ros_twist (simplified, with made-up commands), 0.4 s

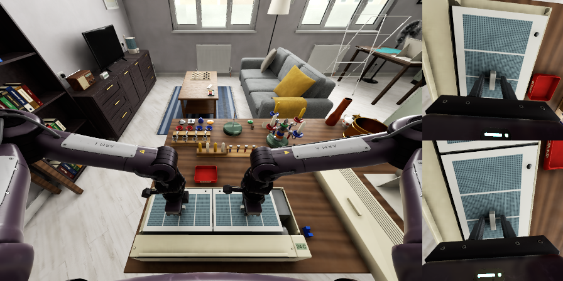R 347 -140 158, 0 0 -100, 100 0 0, 36. L 349 125 159, 0 0 -100, 100 0 0, 36. Base. Head 0 45. Camera 137 0 754, 70 0 -71, 0 -100 0

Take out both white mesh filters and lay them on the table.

right_twist: {linear: {x: 0.000, y: 0.000, z: 0.000}, angular: {x: 0.00, y: 0.00, z: 0.00}}
right_gripper: {position: 0.000}
left_twist: {linear: {x: 0.000, y: 0.000, z: 0.000}, angular: {x: 0.00, y: 0.00, z: 0.00}}
left_gripper: {position: 0.000}
cmd_vel: {linear: {x: 0.000, y: 0.000}, angular: {z: 0.000}}
head: {pan: 0.00, tilt: 0.00}
